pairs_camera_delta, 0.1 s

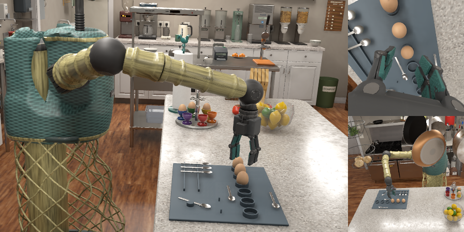R 243 141 1512, -5 96 29, 79 21 -57, 58. Base. Camera 665, 4 -96 -28

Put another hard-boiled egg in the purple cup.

position x=+2 y=+10 z=-1 rotation rx=-0.4 ry=+0.0 rz=-0.4 | base forward=+0 left=+0 turn_left=+0.0
